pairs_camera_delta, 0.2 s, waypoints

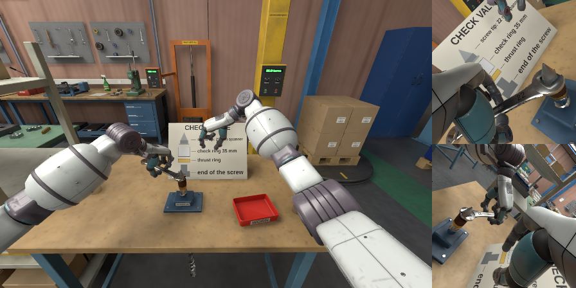R -27 7 775, -21 77 60, -98 -13 -17, 21, tips 21 29 153, 23 87 154, 8 54 93. L -238 125 756, -4 86 51, -48 43 -76, 5, tips 24 -41 132, 26 -79 135, 9 -55 79. Base. Camera 594, 0 -88 -47

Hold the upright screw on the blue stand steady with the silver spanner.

R: position x=+0 y=+0 z=-1 rotation rx=+0.1 ry=+0.0 rz=+0.0 grip=+1 thumb thumb_x=+0 thumb_y=+0 thumb_z=+0 index index_x=+0 index_y=+0 index_z=+0 middle middle_x=+0 middle_y=+0 middle_z=+0 | L: position x=-7 y=+8 z=-14 rotation rx=+0.0 ry=-6.6 rz=-3.5 grip=-5 thumb thumb_x=+2 thumb_y=-7 thumb_z=-3 index index_x=+2 index_y=+12 index_z=-5 middle middle_x=+0 middle_y=+0 middle_z=+0 | base forward=+0 left=+0 turn_left=+0.0
